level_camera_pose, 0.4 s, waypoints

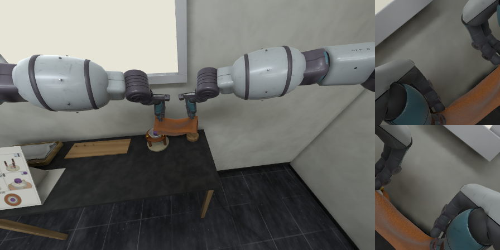R 23 410 529, 1 100 0, -26 1 97, 0, tips 22 52 151, 29 72 154, 6 69 153. L -141 408 511, -1 100 0, -7 0 -100, 0, tips 23 -50 152, 29 -71 154, 6 -68 153. Base. Head -5 42. Camera 694, 0 67 74, 100 0 0
R506602382501600500474501597000t500500500i500500500m500500500 L465602378499600500493500400000t500500500i500500500m500500500 B500500500 E500500

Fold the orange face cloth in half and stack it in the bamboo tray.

R506602383500600500475500597000t501518493i500484494m500497499 L464602378499600501493501400000t501480492i500515495m500505498
